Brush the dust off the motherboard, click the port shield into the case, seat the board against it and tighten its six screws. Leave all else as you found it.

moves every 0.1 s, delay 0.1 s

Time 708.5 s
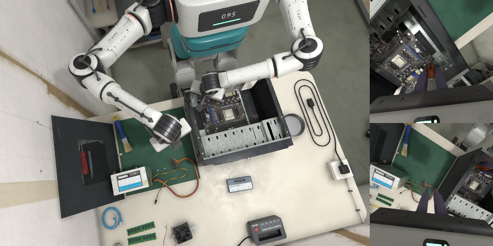C577 R489706283500600500583500556016e428645327 L520738340496599515400495507020e592647344

L500500500502445492500
L499501500502446492500
L500501500502463494500
L500500500501485497500
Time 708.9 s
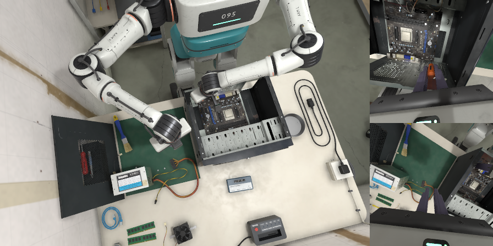C577 R489706283500600500583500556016e428645327 L520739340496599515421506439020e590643344

hold
hold
L500502500
L500503500
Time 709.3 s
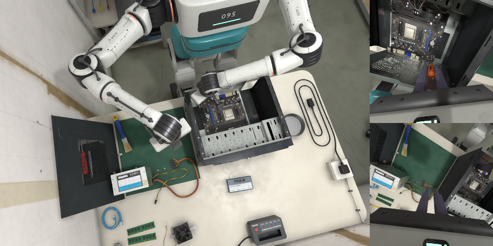C577 R489706283500600500583500556016e428645327 L520739340496599515423507437020e590643344

L498503502500501500500
L498502503
L500502499500501501500
L503502494
